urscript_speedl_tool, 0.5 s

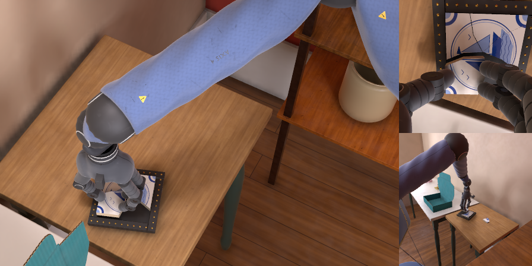R -155 1245 637, 0 100 -1, 99 0 -15, 30, tips 0 -25 176, 15 27 178, -15 27 178. Base. Camera 1311, 2 84 54, 100 -2 0

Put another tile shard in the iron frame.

speedl(in_tool([0.005, -0.001, 0.020, -0.02, -0.01, 0.00]), a=5)
rq_move(229)
set_thumb([0.000, 0.000, 0.000])
set_index([0.000, 0.000, 0.000])
set_middle([0.000, 0.000, 0.000])
set_base([0.000, 0.000, 0.000])
